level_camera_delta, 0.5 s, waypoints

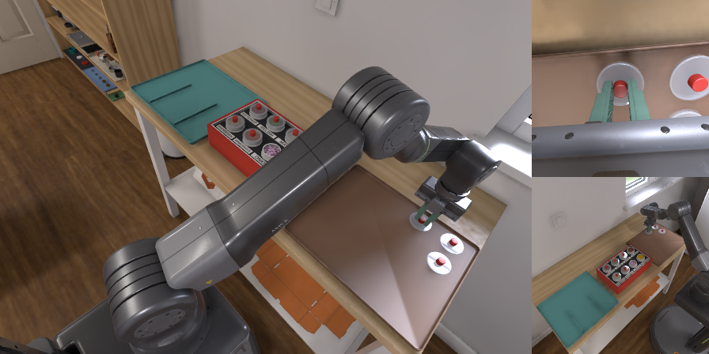R 483 662 427, 0 100 0, 70 0 -72, 16. Base. Camera 689, 5 77 64, 100 -7 0

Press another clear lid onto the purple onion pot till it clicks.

R477472509500500500492 B500500500
